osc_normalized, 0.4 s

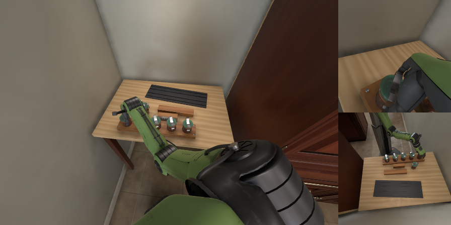R 644 -88 86, 3 23 -97, 99 -15 0, 53, tips 15 1 125, 15 93 125, 6 44 72, -10 41 64. Base. Camera 113 -44 698, 52 -36 -77, -57 -82 0

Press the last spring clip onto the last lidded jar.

[-0.007, -0.005, 0.370, 0.005, -0.006, 0.015, -0.07, 0.000, 0.007, 0.000, 0.000, 0.000, 0.000, 0.000, -0.002, 0.010, 0.000, 0.001, 0.006, 0.000, 0.000, 0.000]
